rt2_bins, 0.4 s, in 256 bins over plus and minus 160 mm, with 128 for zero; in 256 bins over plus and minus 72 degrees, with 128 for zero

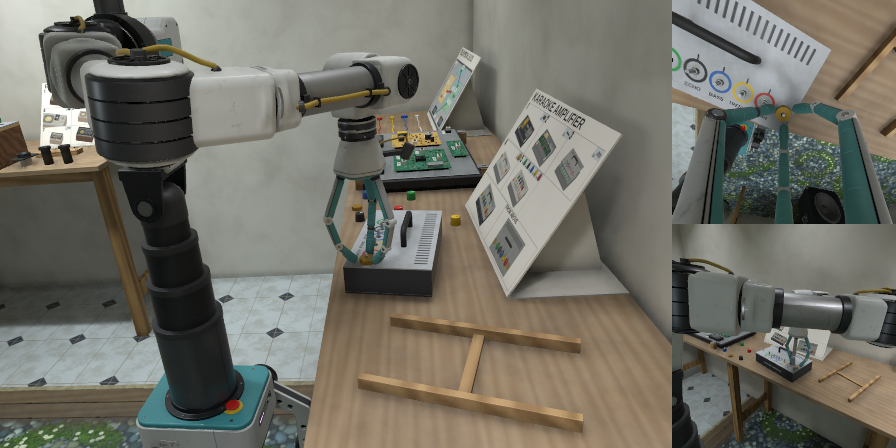R 458 -195 74, 0 0 -100, -17 -98 0, 31, tips 0 -22 199, 19 11 200, -19 11 200. Base. Camera 549 -999 471, -16 91 -38, 99 13 -9

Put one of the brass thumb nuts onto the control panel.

0 128 128 128 128 128 214 211 128 128 128 128 128 128 128 128 128 128 128 128
